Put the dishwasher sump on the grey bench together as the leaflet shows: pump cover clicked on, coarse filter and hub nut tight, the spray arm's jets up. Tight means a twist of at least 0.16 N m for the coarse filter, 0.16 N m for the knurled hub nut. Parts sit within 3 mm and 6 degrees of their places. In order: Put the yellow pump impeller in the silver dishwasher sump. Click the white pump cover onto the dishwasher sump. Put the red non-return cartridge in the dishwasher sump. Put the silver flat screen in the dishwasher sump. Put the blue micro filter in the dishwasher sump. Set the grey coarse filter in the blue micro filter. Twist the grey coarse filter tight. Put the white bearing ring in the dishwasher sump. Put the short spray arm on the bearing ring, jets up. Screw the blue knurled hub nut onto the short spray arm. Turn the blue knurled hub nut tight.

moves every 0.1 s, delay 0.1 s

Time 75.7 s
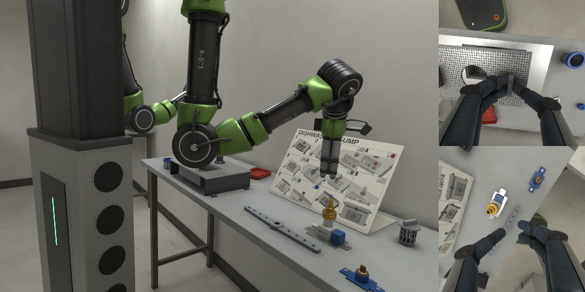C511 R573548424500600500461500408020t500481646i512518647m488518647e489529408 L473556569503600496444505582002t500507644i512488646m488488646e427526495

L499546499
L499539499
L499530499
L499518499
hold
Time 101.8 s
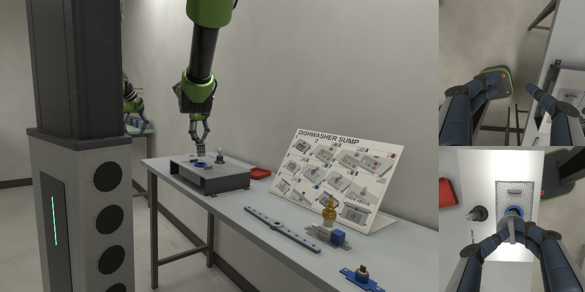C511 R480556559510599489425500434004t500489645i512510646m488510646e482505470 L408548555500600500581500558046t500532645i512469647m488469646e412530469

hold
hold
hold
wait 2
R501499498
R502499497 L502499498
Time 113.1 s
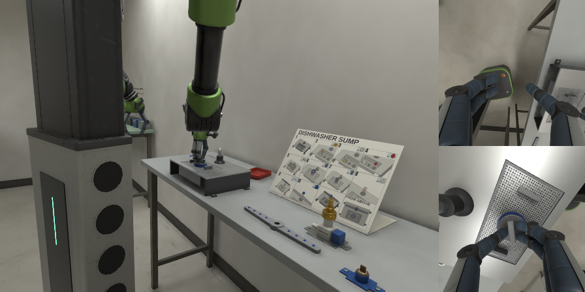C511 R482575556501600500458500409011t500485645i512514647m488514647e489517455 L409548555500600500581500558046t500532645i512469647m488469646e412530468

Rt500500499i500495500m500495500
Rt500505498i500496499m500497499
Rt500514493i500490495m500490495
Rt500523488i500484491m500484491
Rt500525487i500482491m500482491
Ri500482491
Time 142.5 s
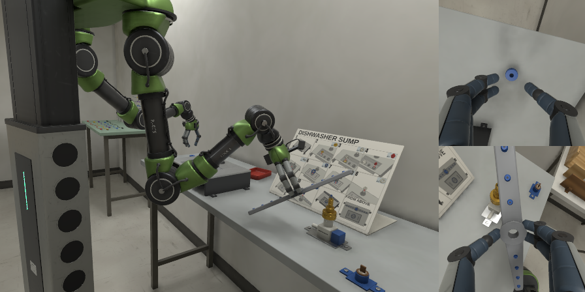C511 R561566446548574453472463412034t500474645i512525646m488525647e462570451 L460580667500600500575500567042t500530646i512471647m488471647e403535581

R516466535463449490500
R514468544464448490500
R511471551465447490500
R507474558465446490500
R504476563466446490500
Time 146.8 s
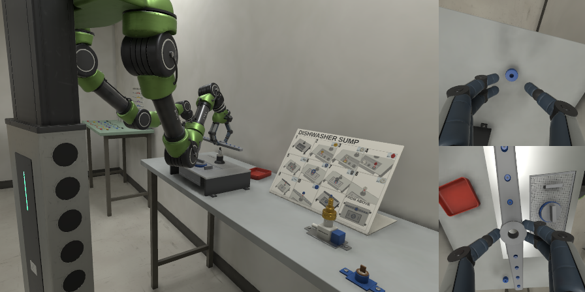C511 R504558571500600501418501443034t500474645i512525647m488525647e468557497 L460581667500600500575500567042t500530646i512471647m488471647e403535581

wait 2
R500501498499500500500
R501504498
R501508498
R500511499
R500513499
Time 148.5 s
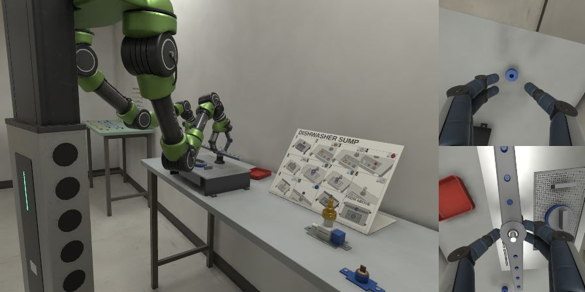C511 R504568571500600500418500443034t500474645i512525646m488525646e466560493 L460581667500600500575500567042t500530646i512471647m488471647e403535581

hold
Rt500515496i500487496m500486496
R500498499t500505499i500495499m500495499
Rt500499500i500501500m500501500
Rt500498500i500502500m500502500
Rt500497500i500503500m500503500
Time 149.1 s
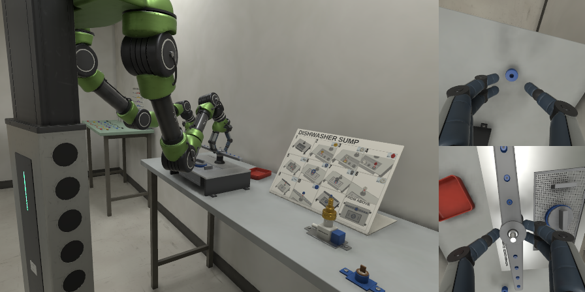C511 R504568571500600500418500443038t500472645i512527647m488527647e466560493 L460581667500600500575500567042t500530646i512471647m488471647e403535581

Rt500496500i500504500m500504500
Rt500495500i500505500m500506500
Rt500497500m500504500
hold
hold
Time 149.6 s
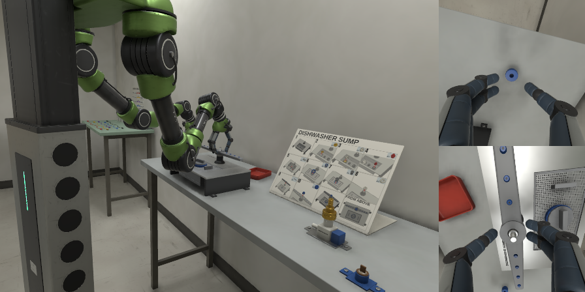C511 R504568571500600500418500443048t500467645i512532647m488532647e466559493 L460581667500600500575500567042t500530646i512471647m488471647e403535581

hold
R499500499
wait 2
L501510497t500502500i500499500m500498500
R500499499 L502522496
L503532494
L503534494
L502531495
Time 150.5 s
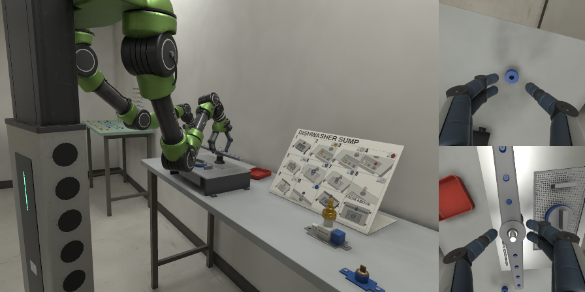C511 R504568571500600500418500443048t500467645i512532647m488532647e466559493 L461588666500600500575500567045t500532646i512470647m488469647e403537580

L501525497
L500519498
L500515499
hold
L500504499
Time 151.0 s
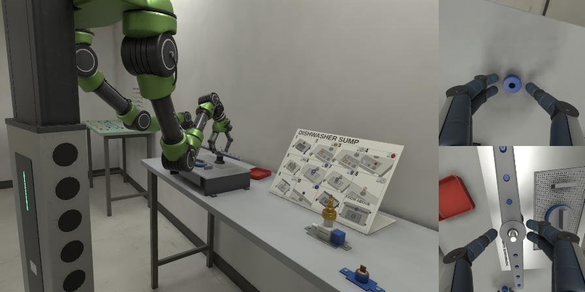C511 R504568571500600500418500443048t500467645i512532647m488532647e466559493 L462597666499600500575500567045t500532646i512470647m488469647e403537580

hold
hold
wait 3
L500498497
hold
hold
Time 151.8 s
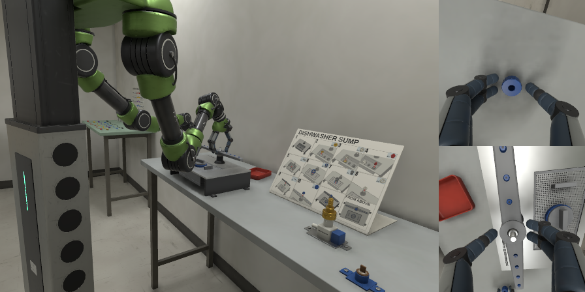C511 R504568571500600500418500443048t500467645i512532647m488532647e466559493 L462598666500600500575500567045t500532646i512470647m488469647e403537580

hold
hold
Lt500495500i500506500m500505500
hold
Lt500495500i500506500m500505500
Lt500495500i500506500m500505500
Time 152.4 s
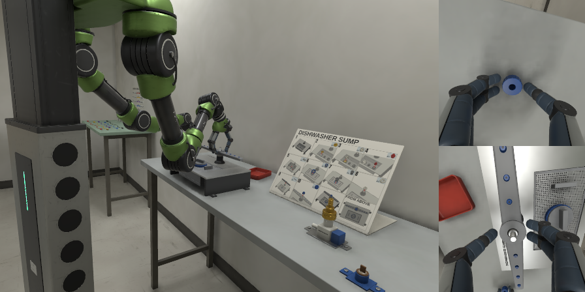C511 R504568571500600500418500443048t500467645i512532647m488532647e466559493 L462598665500600500575500567037t500528646i512474647m488473646e403537580

Lt500495500i500506500m500505500
Lt500495500i500506500m500505500
Lt500495500i500506500m500505500
Lt500499500i500501500m500505500
Li500501499m500505500
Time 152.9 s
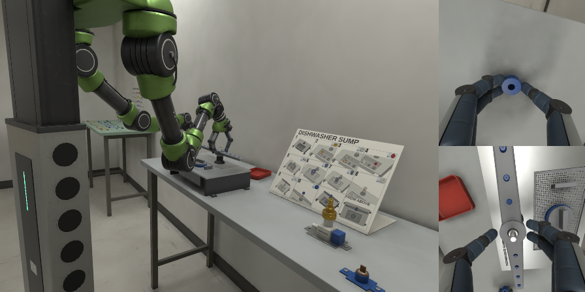C511 R504568571500600500418500443048t500467645i512532647m488532647e466559493 L462598665500600500575500567025t500522646i512480648m488480647e403537580

Lt500496499i500504499m500501500
Lt500491497i500508498m500503499
Lt500488496i500509497m500505498
L500497499m500506497
L500495499i500509497m500507497
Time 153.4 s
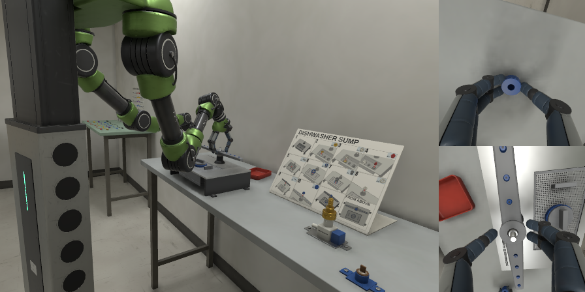C511 R504568571500600500418500443048t500467645i512532647m488532647e466559493 L462598665500600500575500567023t500521645i512481647m488481647e403537580

L500493499
Lm500506498
hold
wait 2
R500498499 L499498498
R500495499e501494501 L499494498e501493502
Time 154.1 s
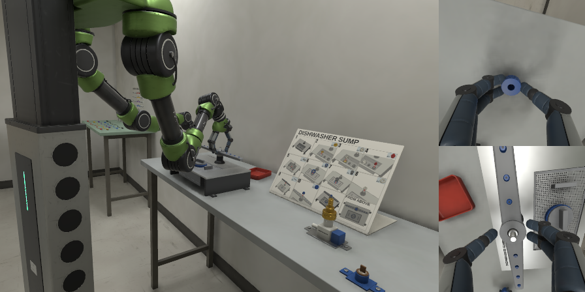C511 R504568571500600500418500443048t500467645i512532647m488532647e466559493 L462596666500600500575500567022t500521645i512481647m488481646e403537580

R500489499e501489501 L499488498e501487502
R500482499e501482501 L500481499e501479502
R499476498e501477501 L500476499e501475502
R499470498e501473503 L500470499e501472502
R500468499e502471504 L499467498e501471502
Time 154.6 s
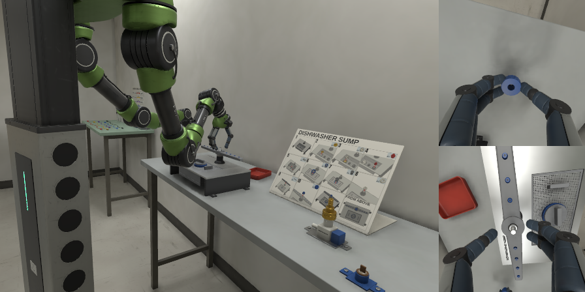C511 R504561571500600500418500443048t500467645i512532647m488532647e466553493 L462589666500600500575500567022t500521645i512481647m488481646e403530580

R500468499e502470503 L499467498e501470502
R500470499e501470502 L499469498e501469502
R500471498e501471501 L500470499e501468502
R500471498e501471501 L500470499e501469502
R499471498e501471502 L500470499e501470502
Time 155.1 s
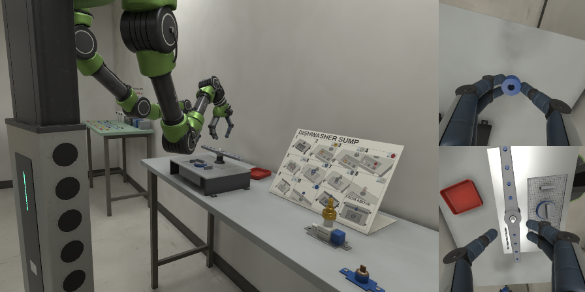C511 R504549571500600500418500443048t500467645i512532647m488532647e467543494 L462578665500600500575500567022t500521645i512481647m488481646e403522580

R499472499e501472501 L499471498e501470502
R499472499e501471502 L499471498e501470502
R500473499e501471501 L499472498e501469502
R500472499e501471501 L500472499e501468502
R500472498e501471501 L500471499e501469502
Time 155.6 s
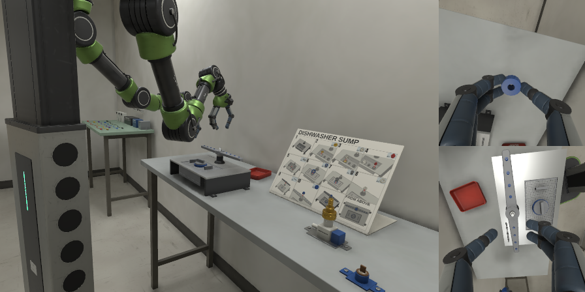C511 R504537572500600500418500443048t500467645i512532647m488532647e467530494 L462566665500600500575500567022t500521645i512481647m488481646e403508579

R500471498e501471502 L500471499e501469502
R500471498e501472502 L500471498e501470502
R500472499e501472502 L499472498e501470502
R500473499e501472501 L499473498e501470502
R499473499e501472501 L499472498e501469502
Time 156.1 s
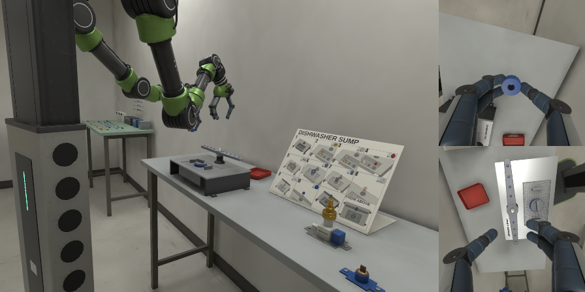C511 R504526571500600500418500443048t500467645i512532647m488532647e467519494 L462554665500600500575500567022t500521645i512481647m488481646e403497579

R499473499e501471501 L500471499e501469502
R499473498e501472501 L500471499e501469502
R500474498e501472501 L500473499e501469503
R500478498e500473499 L500477498e501469502
R500483499e500478499 L499483498e501474502
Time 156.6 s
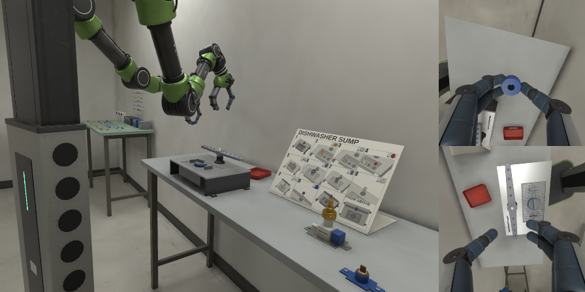C511 R504515571500600500418500443048t500467645i512532647m488532647e466508493 L462544666500600500575500567022t500521645i512481647m488481646e403486580

R500490499 L499489498
hold
hold
hold
R503499491500503500500 L504499489500502500500
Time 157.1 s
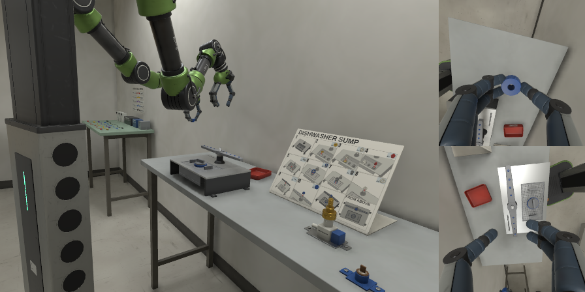C511 R504513572500600500418500443048t500467645i512532647m488532647e466505493 L462542666500600500575500567022t500521645i512481647m488481646e403482580

R506501482500507500500 L509500477500504500500
R512509468500512500500 L515503461500508500500
R517517457500517500500 L520504449500510500500
R522526447500521500500 L525505439500512500500
R523531442500523500500 L528506432500514500500
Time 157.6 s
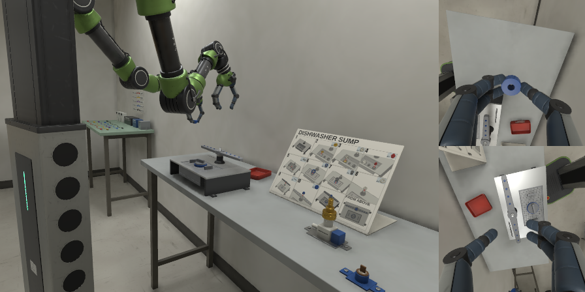C511 R509518560500600500409500458048t500467645i512532647m488532647e466508484 L468543651500600500581500559022t500521645i512481647m488481646e403491570

R525535439500524500500 L529508429500515500500
R525536438500525500500 L529508428499515500500t500490497i500510497m500508498
R525536439500525500500 L529508429499515500500t500489496i500511496m500509497
R524536439500525499500 L529508429499515500500t500490497i500510497m500508498
R524536439500524499500 L529508428499515499500t500491497i500509497m500507498
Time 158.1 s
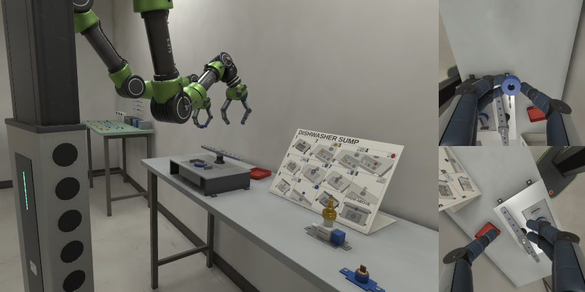C511 R519531538499600500401499488048t500467645i512532647m488532647e463513470 L480546626500600500591500542022t500521645i512481647m488481646e403498558

R524537439499524499500 L529508428500515499500t500491498
R524536439499524500500 L529508428500515499500
R523536441499524500500 L529508429500515500500
R521533445500523499500 L529509429499515500500
R518529452500520499500 L529510431499514500500
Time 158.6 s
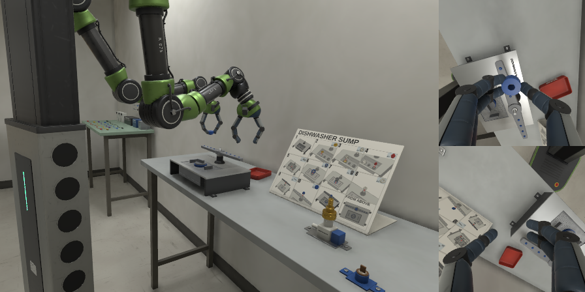C511 R531548512499600500403499525048t500467645i512532647m488532647e457516455 L494550594500600501598500520022t500521646i512481647m488481646e404504543

R514523461499516499500 L526511436499513500500
R511517471499512499500 L522512443499512500500
R506510482 L517512456499509500500
L511512469499506499500
R500501497500501500500 L506509483500503499500
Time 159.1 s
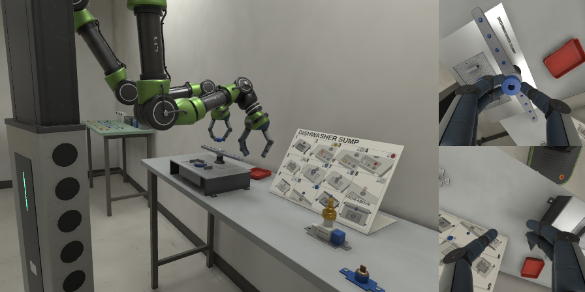C511 R536555500500600500408500540048t500467645i512532647m488532647e455516452 L503555574500600500600500506022t500521646i512481647m488481646e406504537

L501505492
hold
hold
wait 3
R498499500
L498499501
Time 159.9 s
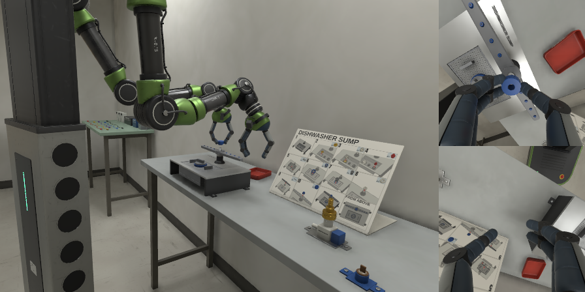C511 R536555500500600500409500541048t500467645i512532647m488532647e455516452 L504557571500600500600500504022t500521646i512481647m488481646e407504536

hold
R498498500
hold
hold
L499499500
hold
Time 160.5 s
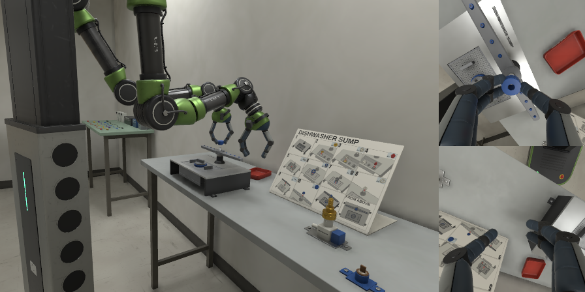C511 R536555500500600500409500541048t500467645i512532647m488532647e455516452 L504557571500600500600500504022t500521646i512481647m488481646e407504536

L499502499499501501500
L499505499498501502500
L499507499498500502500
L499508499
L499508499
L499508499
